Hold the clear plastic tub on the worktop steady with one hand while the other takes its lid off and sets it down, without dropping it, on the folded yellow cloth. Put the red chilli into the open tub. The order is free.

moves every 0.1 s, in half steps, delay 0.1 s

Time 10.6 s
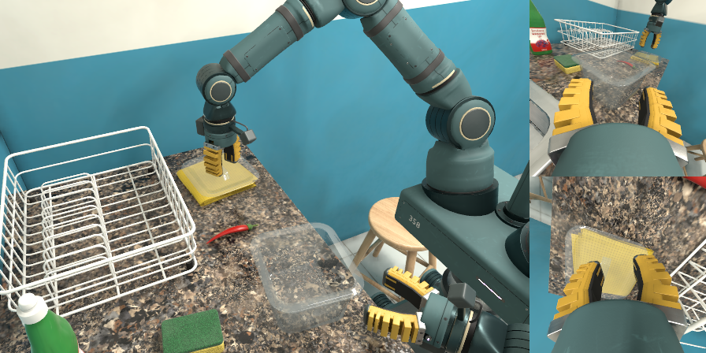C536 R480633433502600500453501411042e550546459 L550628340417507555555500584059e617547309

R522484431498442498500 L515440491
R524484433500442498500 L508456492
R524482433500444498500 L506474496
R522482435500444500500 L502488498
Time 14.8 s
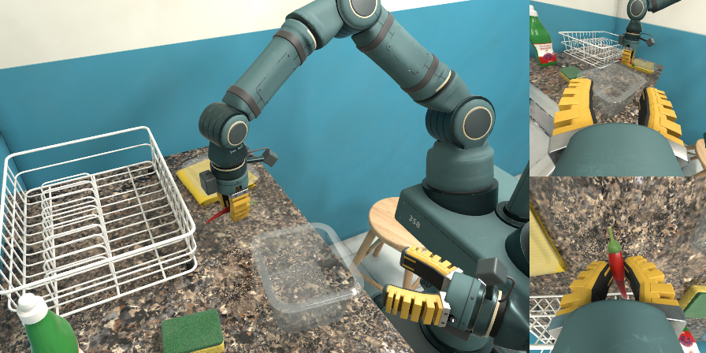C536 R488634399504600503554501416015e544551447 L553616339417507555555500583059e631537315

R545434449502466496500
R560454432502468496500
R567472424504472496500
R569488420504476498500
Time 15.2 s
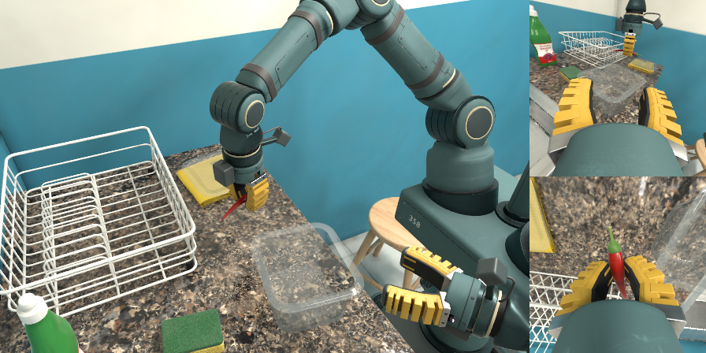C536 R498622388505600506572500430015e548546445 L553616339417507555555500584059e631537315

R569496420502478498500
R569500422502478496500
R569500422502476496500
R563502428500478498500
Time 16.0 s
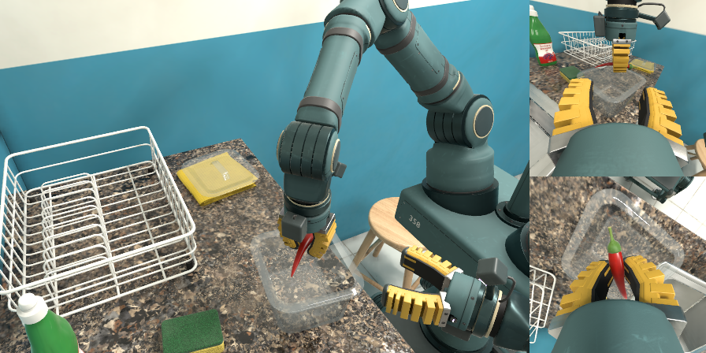C536 R522622361505599511589500454015e551546429 L553616339417507555555500584059e631537315

R502504498500498500500
R500500500
hold
hold
hold
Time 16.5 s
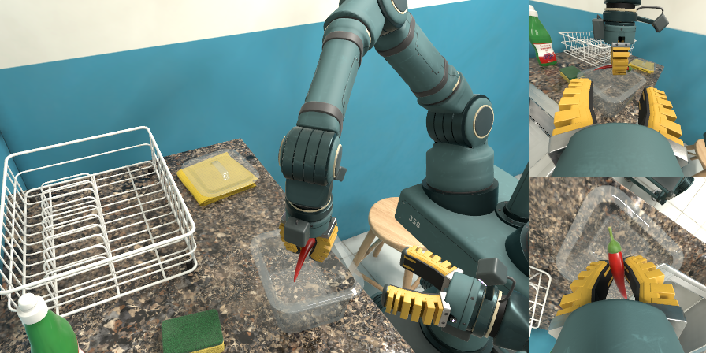C536 R522623360506599511590500455015e551546428 L553616339417507555555500584059e631537315

R502518502
R502540504500502500500e486514499
R502564504
R500576502
R500580500
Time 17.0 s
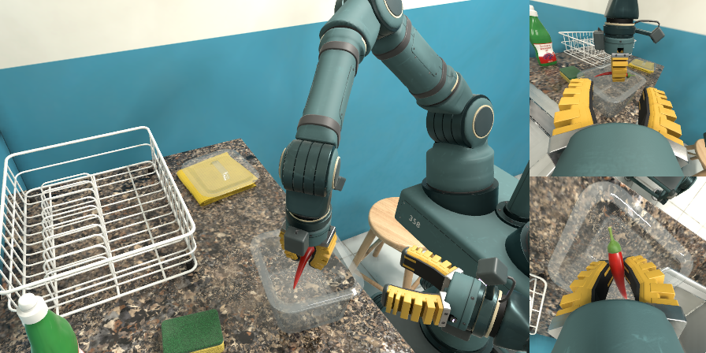C536 R522632361506599511589500455015e547550427 L553616339417507555555500584059e631537315

R500576498 L500500500
R500566500
R500552500
R500538500
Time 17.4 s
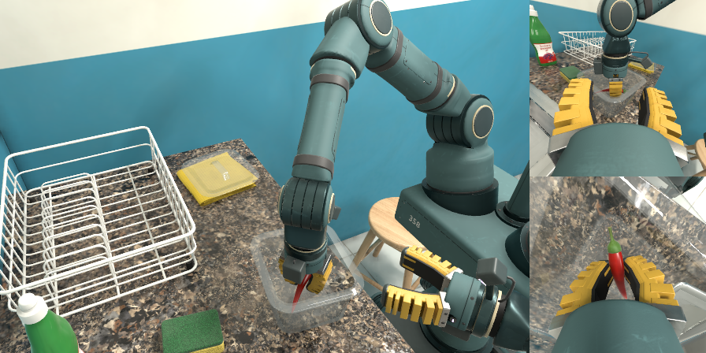C536 R522647361506599511589500455015e544556423 L553616339417507555555500584059e631537315

R500524500500500500513
R500514500
hold
hold
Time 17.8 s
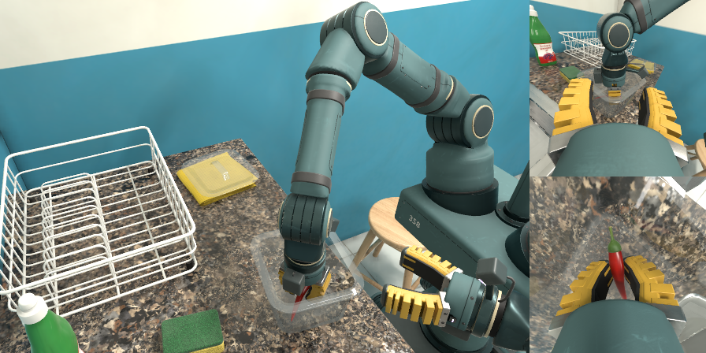C536 R522652361506599511589500455015e543557422 L553616339417507555555500584059e631537315

hold
hold
hold
hold
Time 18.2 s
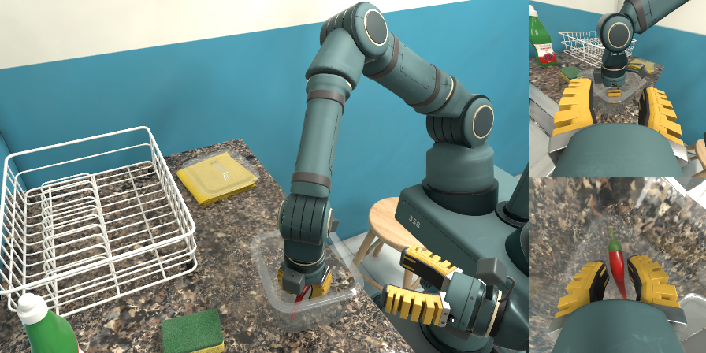C536 R522652361506599511589500455029e543557422 L553616339417507555555500584059e631537315

R500480500
R500456500
R500428500
R502414500
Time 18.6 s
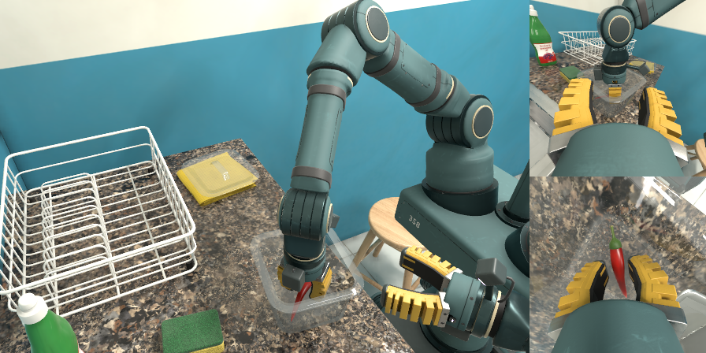C536 R522648361506599511589500454030e544555423 L553616339417507555555500584059e631537315

R500422500e517472521
R500458500
hold
hold
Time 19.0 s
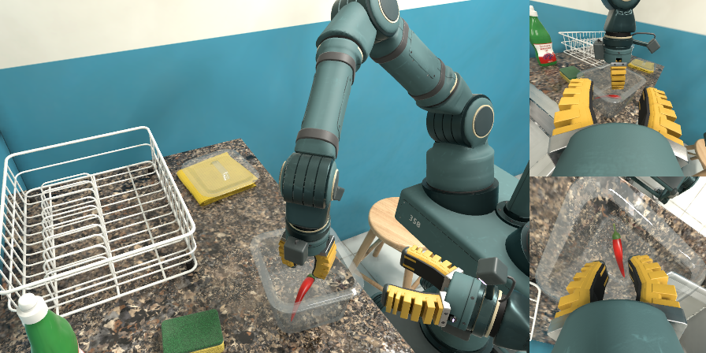C536 R522633361506599511589500455030e547550427 L553616339417507555555500583059e631536315

R500470500
R502438500
R511416509
R521410519
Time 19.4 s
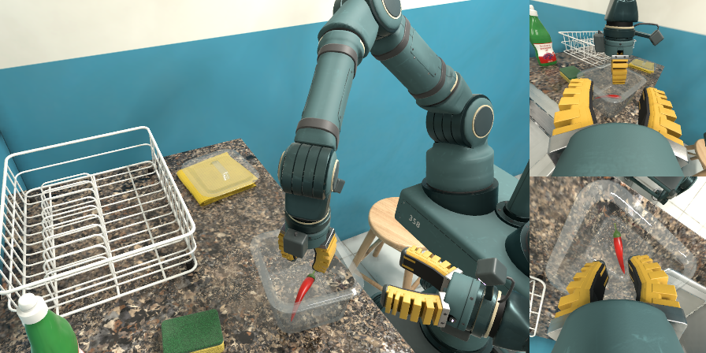C536 R522628361506599511589500455030e549548428 L553616339417507555555500584059e631536315

R528414528
R534428530
R528448526
R519464519
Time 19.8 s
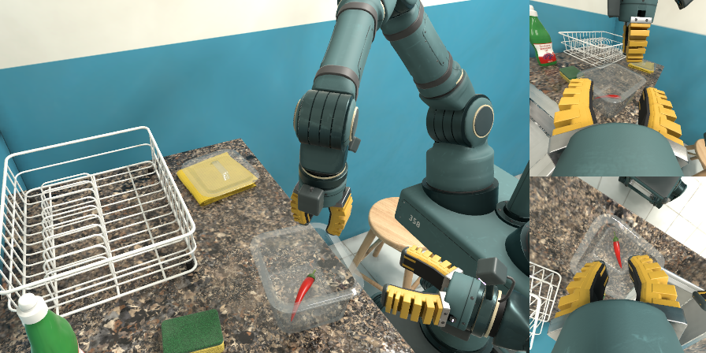C536 R528611366505599511589500455030e557539435 L553616339417507555555500583059e631536315

R509482511
hold
hold
hold
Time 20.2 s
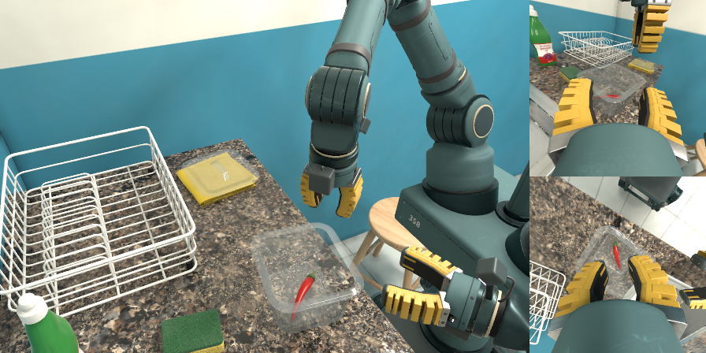C536 R531606368506599511589500455030e560536438 L553616339417507555555500583059e631536315

R500500500
hold
hold
hold
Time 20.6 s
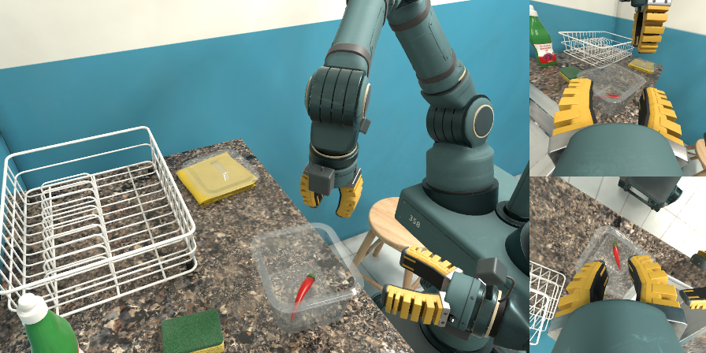C536 R531606368506599511589500455030e560536438 L553616339417507555555500584059e631536315

hold
hold
hold
hold
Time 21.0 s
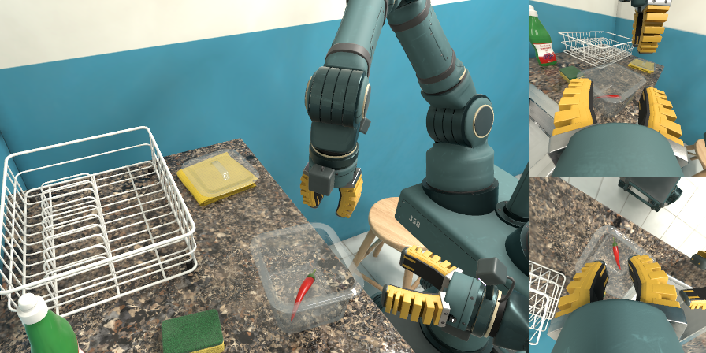C536 R530606368506599511589500455030e560536438 L553616339417507555555500584059e631536315

hold
hold
hold
hold
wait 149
done
